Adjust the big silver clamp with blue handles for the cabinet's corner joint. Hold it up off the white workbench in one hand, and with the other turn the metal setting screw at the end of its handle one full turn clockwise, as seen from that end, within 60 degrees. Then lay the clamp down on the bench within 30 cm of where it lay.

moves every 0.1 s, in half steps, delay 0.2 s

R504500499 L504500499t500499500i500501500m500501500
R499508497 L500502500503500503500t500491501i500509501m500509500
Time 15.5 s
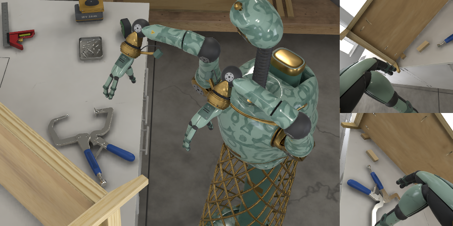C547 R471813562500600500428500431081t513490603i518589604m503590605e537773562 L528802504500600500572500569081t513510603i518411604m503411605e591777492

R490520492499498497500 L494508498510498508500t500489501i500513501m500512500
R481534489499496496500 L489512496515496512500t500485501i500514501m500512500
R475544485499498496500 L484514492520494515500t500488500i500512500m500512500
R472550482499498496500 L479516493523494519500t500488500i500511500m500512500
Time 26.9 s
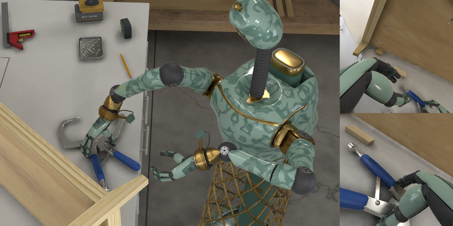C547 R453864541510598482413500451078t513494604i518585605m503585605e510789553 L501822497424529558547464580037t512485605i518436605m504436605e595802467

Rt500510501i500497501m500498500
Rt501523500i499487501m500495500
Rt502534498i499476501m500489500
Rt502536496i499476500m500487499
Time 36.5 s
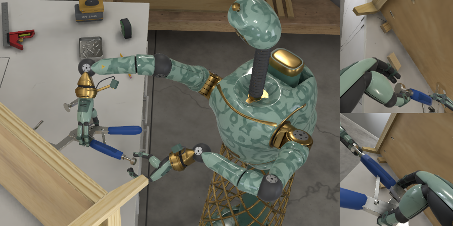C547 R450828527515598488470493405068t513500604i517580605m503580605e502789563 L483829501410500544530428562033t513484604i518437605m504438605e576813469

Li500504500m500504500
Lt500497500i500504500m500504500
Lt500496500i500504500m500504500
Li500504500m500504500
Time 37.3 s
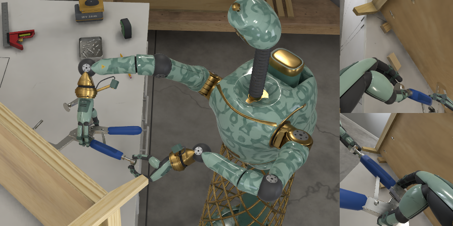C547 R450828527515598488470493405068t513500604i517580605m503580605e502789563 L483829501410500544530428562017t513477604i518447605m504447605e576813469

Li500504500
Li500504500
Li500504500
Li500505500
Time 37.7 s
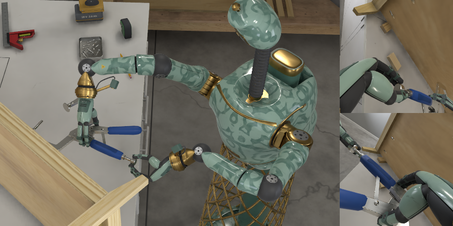C547 R450828527515598488470493405068t513500604i517580605m503580605e502789563 L483829501410500544530428562017t513478604i518451605m504446605e576813469

Li500505500
Lt500496499i500501499m500501499
Lt500493498i500502498m500502499
Lt500493499
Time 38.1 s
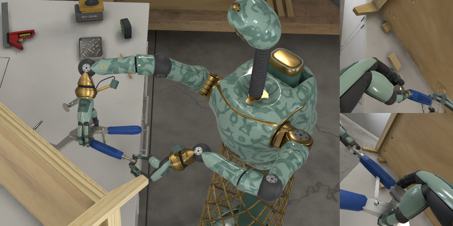C547 R450828527515598488470493405068t512500604i517580605m503580605e502789563 L483829501410500544530428562015t513478604i518456606m504446605e576813469

Lm500502500
hold
Lm500503499
Li500501500
Lm500503499
Lt500499500m500501500
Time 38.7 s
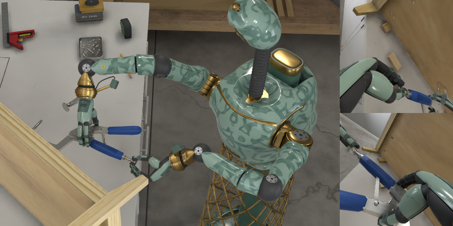C547 R450828527515598488470493405068t512500604i517580605m503580605e502789563 L483829501410500544530428562008t513473604i518458604m504447605e576813469

Lt500501500i500499500m500499500
Lt500502500i500497500m500497500
Lt500504500i500495500m500496500
Lt500505500i500494500m500495500
Rt504536496 Lt499508500i500486501m500494500
Li500487501m500496500
Li500489501
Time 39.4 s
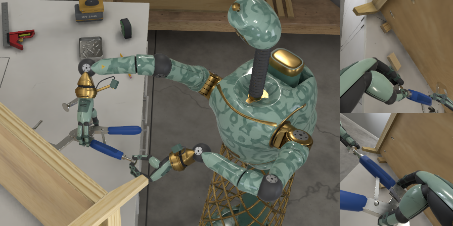C547 R450828527515598488470493405068t512500604i517580605m503580605e502789563 L483829501410500544530428562015t514476604i518454604m503443605e576813469

Lt500501501
Li500497501
hold
hold
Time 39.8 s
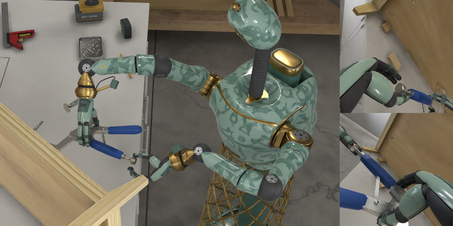C547 R450828527515598488470493405068t513499605i517580605m503580605e502789563 L483829501410500544530428562030t513482604i518441605m503439605e576813469

hold
L509500505
L511498510t500498499i500501499
L510498508t500498500i500502500m500502501
Lm500502500
hold
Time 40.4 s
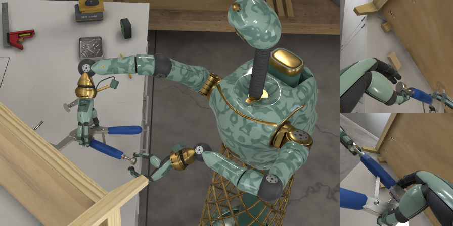C547 R450828527515598488470493405068t513499605i517580605m503580605e502789563 L484829502410500544530428562029t513482605i518440605m503439605e576813469

Lt500496500i500504500m500504500
Lt500496499i500503499m500502500
Lt500491498i500505499m500503499
Lt500498500i500501500m500501500
Lt500495499i500503500m500502500
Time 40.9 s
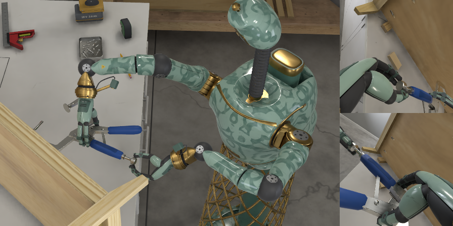C547 R450828527515598488470493405068t513499605i517580605m503580605e502789563 L484829502410500544530428562021t513477604i518444605m503443605e576813469

Lt501492498i499507498m500503499
Lt500495499i500505499m500502500
hold
Lt501495499i500505499m500501500
Lt501493498m500502499
Lt501492498i499506498
L506498502497500501500t501491497i499507498m500503499
L506498502482500509500
L504500501466500518500m500502500
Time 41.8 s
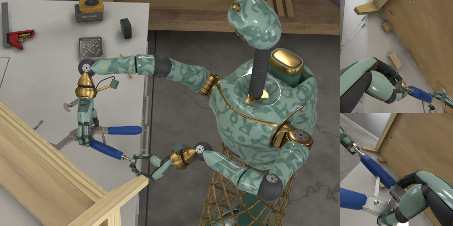C547 R450828527515598488470493405068t513499605i517580605m503580605e502789563 L484829502410500544531428562015t513474604i518446605m503446605e576813469

Rt501536496 L504502501451500525500e489524501
L506500502439500530500
L506500502429500535500
L504500501421500538500t500490498i500508498m500502499e487538502
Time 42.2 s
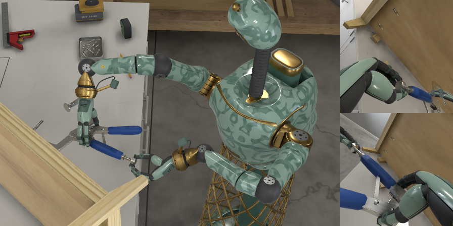C547 R450828527515598488470493405068t513499605i517580605m503580605e502789563 L484829502410500544539455580015t513474604i517446605m503447605e575815469

L504498501419500540500t500489497i500509498
L506498502421500540500t500488497m500503499
R508498501 L506498502420500542500t501487496i500510497
L506498502418500542500
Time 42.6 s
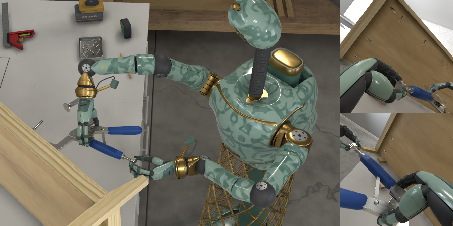C547 R450828527515598488470493405068t513499605i517580605m503580605e502789563 L484829502410500544544511589015t513474604i518446605m503447605e573822470

L506498502419500540500
L504498501419500540500
L504498501419500540500
L505500504419500540500
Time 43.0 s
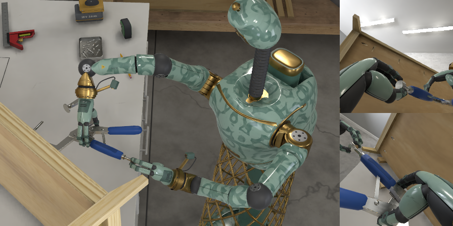C547 R450828527515598488470493405068t513499604i517580605m503580605e502789563 L484830502410500544527578557014t513474604i518447605m503447605e571825471

L506500502419500540500
L506498502419500540500
L506498502421500540500
L506498502421500538500
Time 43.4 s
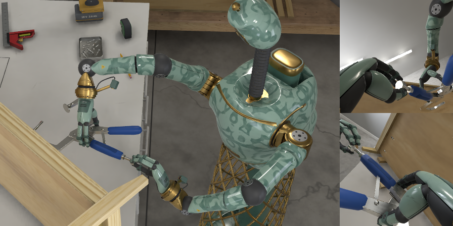C547 R450828527515598488470493405068t512500604i517580605m503580605e502788563 L484830502410500544499600498014t513474604i518447605m503447605e568825474

L505498504419500538500
L505498504419500540500
L508496503421500540500
L508496503421498540500
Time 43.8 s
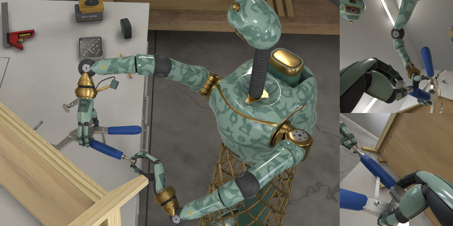C547 R450828527515598488470493405068t512500604i517580605m503580605e503788563 L483830502410500544471575441014t513474604i518447605m503447605e563822478

L508498503421498540500
L509498503421498538500e497474509
L509498505421498538500e503460510
L507498504421500540500e506454515
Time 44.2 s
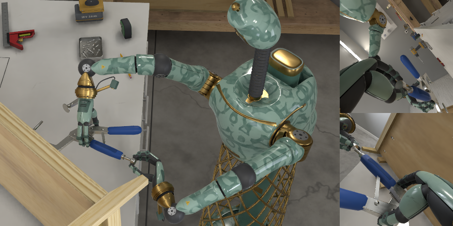C547 R450828527515598488470493405068t512500604i517580605m503580605e503788563 L483830502410500545456515412014t513474604i518447605m503447605e560817482

L507498504419500540500t501490497i499508497m501502499e511446518
L508498503419498540500t501491498i499507498
L508498503421498540500t501490497i499508497
L506498502421500540500t501491498i499508498m500501500
